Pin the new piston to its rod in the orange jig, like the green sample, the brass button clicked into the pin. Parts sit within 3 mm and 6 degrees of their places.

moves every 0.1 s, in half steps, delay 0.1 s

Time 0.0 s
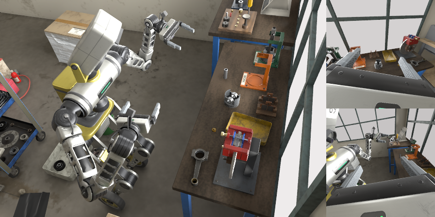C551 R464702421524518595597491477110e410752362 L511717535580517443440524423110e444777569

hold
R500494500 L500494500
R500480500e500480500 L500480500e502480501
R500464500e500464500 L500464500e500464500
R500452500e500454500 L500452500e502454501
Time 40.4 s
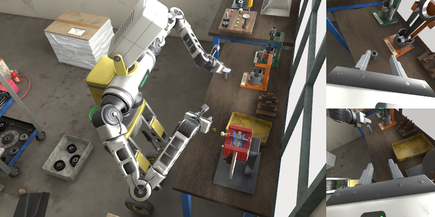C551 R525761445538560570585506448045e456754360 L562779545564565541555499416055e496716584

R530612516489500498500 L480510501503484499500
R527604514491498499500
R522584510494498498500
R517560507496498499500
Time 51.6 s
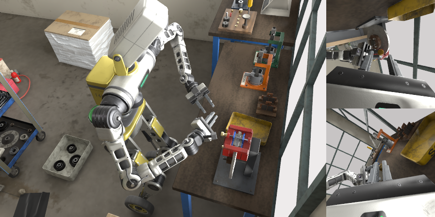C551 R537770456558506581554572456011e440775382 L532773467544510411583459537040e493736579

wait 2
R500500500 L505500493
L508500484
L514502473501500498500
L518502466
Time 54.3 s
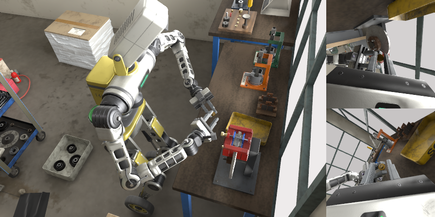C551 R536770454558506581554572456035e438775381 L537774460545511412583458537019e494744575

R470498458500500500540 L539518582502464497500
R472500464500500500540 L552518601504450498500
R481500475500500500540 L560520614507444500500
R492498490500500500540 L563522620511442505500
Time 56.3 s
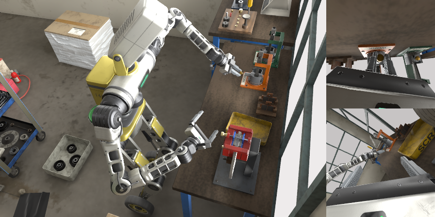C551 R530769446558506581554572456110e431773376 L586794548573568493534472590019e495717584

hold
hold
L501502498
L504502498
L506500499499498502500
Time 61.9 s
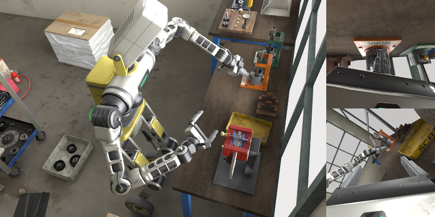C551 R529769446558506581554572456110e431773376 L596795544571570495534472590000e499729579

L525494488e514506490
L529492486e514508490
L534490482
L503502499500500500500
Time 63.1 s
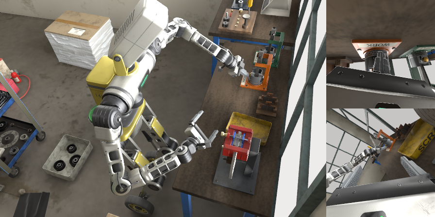C551 R530769446558506581554572456110e431774376 L597797544570571496534472590000e500728579

L477490509
L463488516500500500540
L449488526500500500540
L441488537500500500540
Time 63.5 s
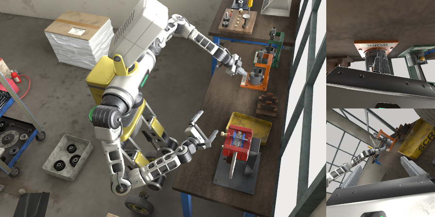C551 R530769446558506581554572456110e431774376 L591794547570571496534472590027e497720583

L435490553500500500540
L430494564500500500540
L429498573499500502530
L432500575
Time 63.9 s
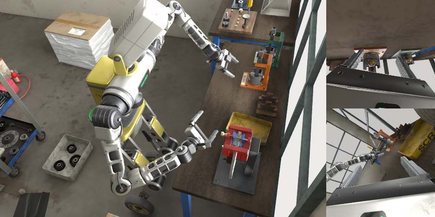C551 R530769446558506581554572456110e431774376 L578793557571571496534471590092e494704585

L442500567
L453500551
L473502530
R501500498 L489502512
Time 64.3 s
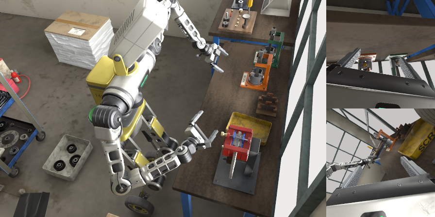C551 R530769446558506581554572456110e431774376 L565792571570571496534472590110e486694587

hold
hold
hold
hold
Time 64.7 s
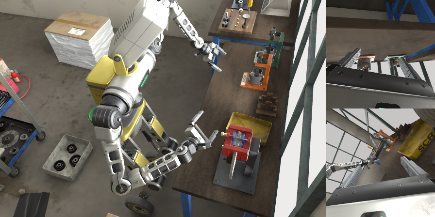C551 R530769446558506581554572456110e431774376 L564792572570571496534472590110e486694587

hold
hold
hold
hold
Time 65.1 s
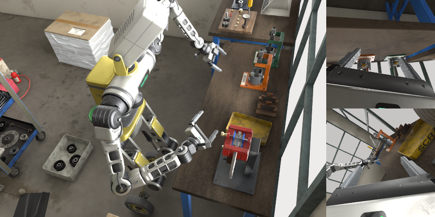C551 R530769446558506581554572456110e431774376 L564792572570571496534472590110e486694587

hold
hold
hold
hold
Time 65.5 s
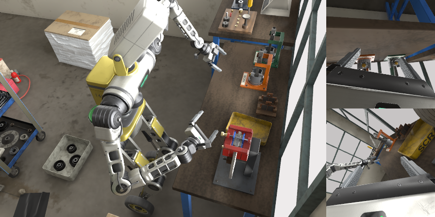C551 R530769446558506581554572456110e431774376 L564792572570571496534472590110e486694587

done
